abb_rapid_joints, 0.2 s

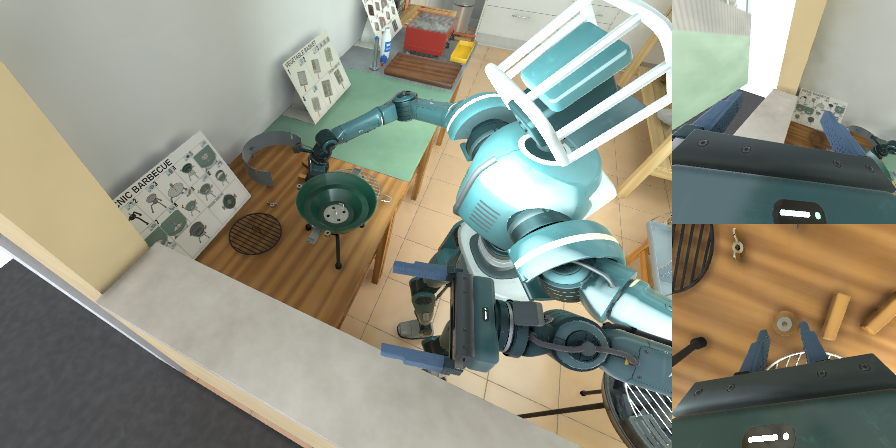R joints 48 61 -62 85 -117 60 23, 533 -402 64, 35 0 -94, 2 -100 1, 42. L joints 57 126 -37 141 67 -8 -125, 394 320 530, 95 -30 -7, -30 -95 1, 110. Torso joints 500. Base. Camera 488 498 941, -4 -62 -78, -100 7 0
T_ROB_R: MoveAbsJ [47.9,61.0,-61.6,85.5,-117.0,60.0,22.8], vmax, fine, tool0;
T_ROB_R: g_MoveTo 41.8;
T_ROB_L: MoveAbsJ [57.0,125.7,-36.9,140.7,66.6,-8.0,-124.8], vmax, fine, tool0;
T_ROB_L: g_MoveTo 110.0;
Set_torso [500.0];
Set_base [0.0,0.0,0.0];

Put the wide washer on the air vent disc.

T_ROB_R: MoveAbsJ [47.4,58.5,-62.1,81.8,-117.7,58.3,21.8], vmax, fine, tool0;
T_ROB_L: MoveAbsJ [57.0,125.8,-37.0,140.7,66.6,-8.0,-124.8], vmax, fine, tool0;
Set_base [-0.1,0.3,0.0];
